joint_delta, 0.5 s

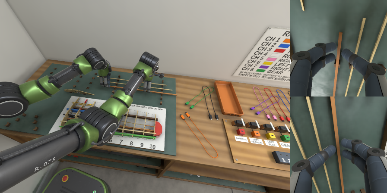R joints 11 42 60 12 -71 158, 739 -330 53, -11 -2 -99, -98 -19 12, 9, tips 0 -14 146, 12 13 147, -12 13 147. L joints -30 44 56 -25 -72 -137, 690 -84 53, -4 0 -100, 98 19 -4, 10, tips 0 14 146, 12 -12 146, -12 -13 146. Torso joints 619. Base. Camera 225 -468 650, 59 17 -79, 33 -94 4

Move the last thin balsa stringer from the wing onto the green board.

R516407729514377512499t500500500i500500500m500500500 L477409728501366461501t500500500i500500500m500500500 B500500500
